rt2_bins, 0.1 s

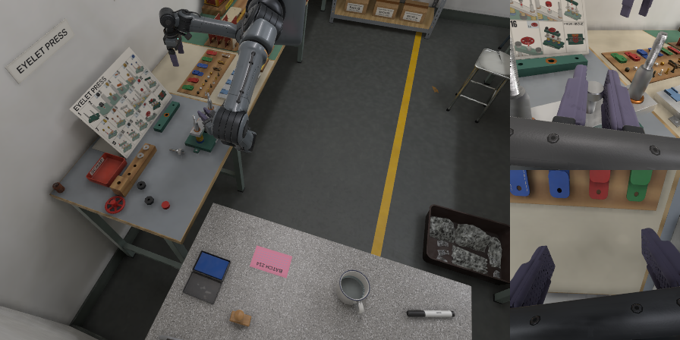R 517 -138 935, 0 0 -100, 0 100 0, 94. L 310 231 933, 72 -69 -10, -69 -72 0, 20. Base. Camera -63 1171 1919, 9 -55 -83, -99 -12 -4

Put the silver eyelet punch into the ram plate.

0 128 128 128 128 128 128 0 128 128 126 128 128 128 230 128 128 128
